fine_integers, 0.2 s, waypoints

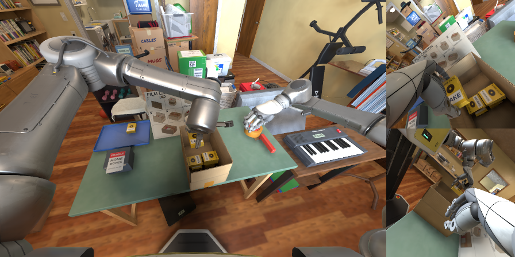R 554 -276 1032, -3 30 -95, -30 91 30, 10, tips 16 37 134, 25 63 135, 6 64 135, -11 64 131. L 497 -15 1041, -1 3 -100, -98 -22 0, 51, tips 11 -5 134, 16 -96 136, 7 -49 68, -11 -47 60. Base. Head 0 46. Camera 137 -4 1466, 70 0 -72, 0 -100 0
55434,-27580,103189,-4750,30508,4796,999,1637,3745,13435,2480,6347,13538,631,6381,13523,-1132,6442,13149,49687,-1451,104104,-24374,19480,399,5117,1108,-479,13402,1643,-9562,13552,669,-4871,6756,-1083,-4711,5991,0,0,0,-13,7980

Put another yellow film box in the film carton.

55460,-27427,103218,-4751,30513,4773,1026,1613,3749,13432,2489,6432,13540,632,6438,13565,-1135,6454,13150,49896,-1976,95810,-23751,20258,292,3576,1201,-2037,13402,1714,-8148,13531,670,-4789,6819,-1082,-4718,5991,32,52,-5,-44,7978
